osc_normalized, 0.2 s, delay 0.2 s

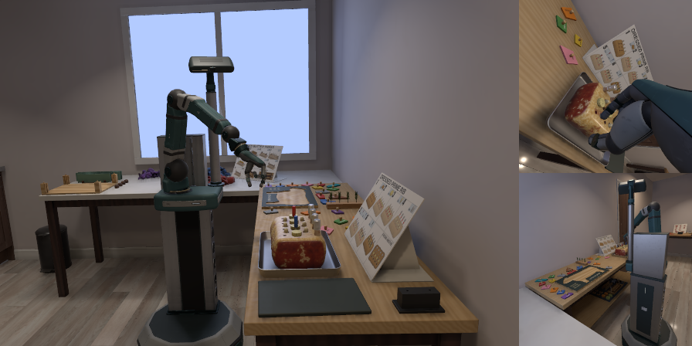R 361 397 235, 37 -7 -93, 18 98 0, 18, tips 15 24 124, 15 70 126, 6 44 74. Base. Camera 1834 454 559, -98 -3 -19, -2 100 -3

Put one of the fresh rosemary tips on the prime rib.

[0.000, 0.000, 0.000, 0.000, 0.000, 0.000, 0.63, 0.000, 0.000, 0.000, 0.000, 0.000, 0.000, 0.000, 0.000, 0.000, -0.001, 0.000, 0.054]
